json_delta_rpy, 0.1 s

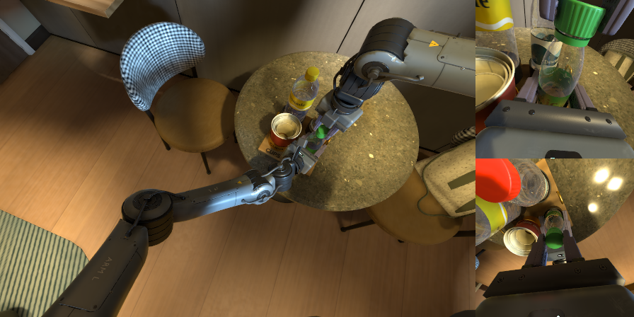R 477 -312 981, -1 1 -100, -84 -54 1, 33. L 484 -322 874, 55 -78 -31, -82 -58 1, 56. Base. Camera 215 -10 1542, 36 -6 -93, -17 -99 0

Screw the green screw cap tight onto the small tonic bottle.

{"right": {"position": {"x": 0.0, "y": 0.1, "z": 0.0}, "rotation": {"roll": -0.4, "pitch": 0.1, "yaw": -8.8}, "grip": 0.00}, "left": {"grip": 0.57}}
